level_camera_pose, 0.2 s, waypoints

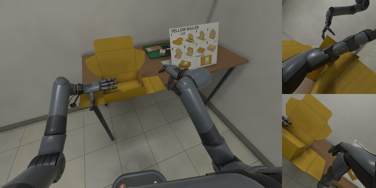R 138 406 469, -14 92 37, -31 -39 86, 96, tips 17 -10 123, 29 103 124, 6 104 125, -18 104 121. L -224 516 461, 47 82 34, -83 54 -15, 96, tips 123 0 32, 33 -140 100, 6 -155 99, -22 -149 91. Base. Head -7 49. Camera 1259, 0 75 66, 100 0 0
R535601367486592537469461586096t500500500i500500500m500500500r500500500 L444629365547582534417554485096t500500500i500500500m500500500r500500500 B500500500 E500500

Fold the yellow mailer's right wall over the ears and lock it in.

R534602368486592536469461587096i500501500 L444633365546581536417553486096i500500499r500500499
